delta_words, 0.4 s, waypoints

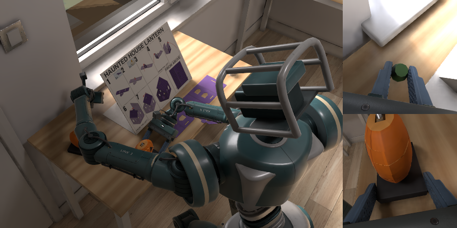R -77 1119 759, -51 54 -67, -79 0 61, 75. L -327 1087 1007, 4 77 64, 100 1 -7, 26. Base. Camera 1139, 0 76 65, 100 -1 0

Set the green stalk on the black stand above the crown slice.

R right 0 tipaway 0 close 10 L left 15 up 93 near 134 cw 18 close 24 B500500500
